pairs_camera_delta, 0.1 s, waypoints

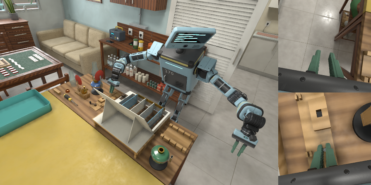R -269 -8 1478, -30 91 30, -79 -41 45, 8. L 548 340 871, -34 91 23, -78 -41 47, 22. Base. Camera 942, 7 -80 -59

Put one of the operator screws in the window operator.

R: position x=+1 y=-12 z=-9 rotation rx=+0.0 ry=+0.1 rz=+0.0 grip=-8 | L: position x=+0 y=+0 z=+0 rotation rx=+0.7 ry=+0.3 rz=+0.2 | base forward=+0 left=-1 turn_left=+0.0
